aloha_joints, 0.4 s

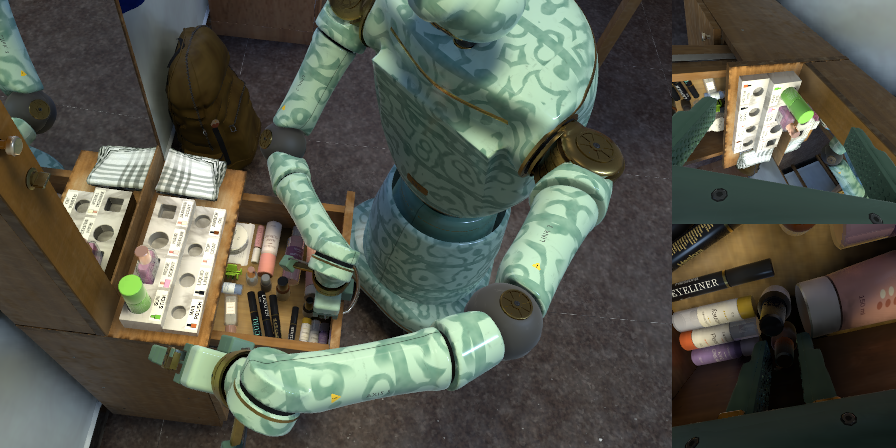R joints 60 0 -70 88 81 -125 -16, 451 52 45, 1 -1 -100, -73 -68 0, 23. L joints 117 21 -91 49 148 -83 -93, 740 97 358, 14 -60 -78, 59 -58 56, 110. Torso joints 131. Base. Camera 801 358 1133, -39 -35 -85, -75 65 8
[2.041, 0.374, -1.596, 0.852, 2.583, -1.454, -1.624, 1.00, 1.039, 0.004, -1.229, 1.529, 1.415, -2.188, -0.276, 0.21, 0.131, 0.000, 0.000, 0.000]

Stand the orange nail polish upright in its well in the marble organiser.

[2.042, 0.375, -1.596, 0.853, 2.583, -1.454, -1.624, 1.00, 1.046, 0.004, -1.222, 1.546, 1.443, -2.221, -0.249, 0.08, 0.130, 0.000, 0.000, 0.000]
